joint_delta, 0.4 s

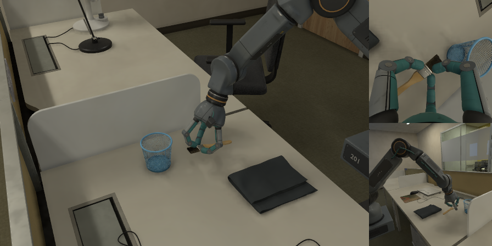R joints 33 41 98 35 32 -15, 609 -259 63, 45 8 -89, 44 -89 14, 22, tips 0 -23 133, 11 6 129, -18 12 133. Torso joints 410. Camera 983 522 758, -33 -75 -57, -91 42 -4

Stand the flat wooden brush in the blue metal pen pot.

R564474527813622162486t500505497i501500501m503492496
